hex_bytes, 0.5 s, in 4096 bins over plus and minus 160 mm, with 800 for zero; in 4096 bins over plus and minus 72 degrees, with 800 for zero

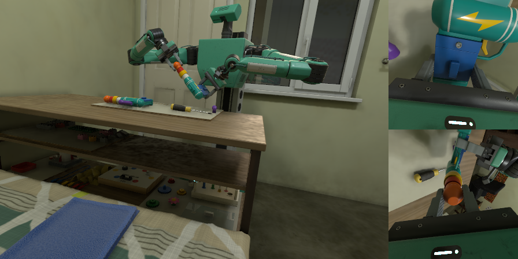R -91 -63 1113, 62 70 -36, 77 -64 8, 35. L 49 54 1125, -60 71 37, -63 -70 33, 64. Camera 921, 2 23 97, 100 -8 0

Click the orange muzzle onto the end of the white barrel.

7F78077998028087FF858800800800800800800832
